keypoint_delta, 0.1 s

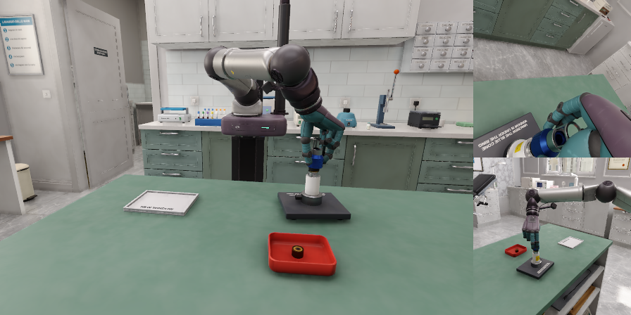R 193 154 597, 0 100 0, 85 0 52, 28, tips 15 25 124, 24 68 125, 6 67 125, -10 42 56, -22 42 51. Camera 1131, 0 25 97, 100 -1 0

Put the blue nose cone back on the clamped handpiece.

R499505500513500507488500492t501516496i499491498m500491497r500500500l501500500
